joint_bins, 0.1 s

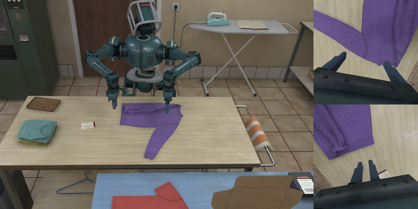R joints 103 17 -101 63 105 -89 -46, 572 -103 976, 0 0 -100, 100 1 0, 18. L joints 112 31 -110 66 110 -91 -58, 572 231 1016, 0 1 -100, -100 0 0, 110. Torso joints 341. Base. Camera 1971 274 2050, -80 -6 -59, -10 99 3

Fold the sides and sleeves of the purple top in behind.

127 125 128 124 127 128 126 75 126 126 128 123 128 129 131 236 128 128 128 128
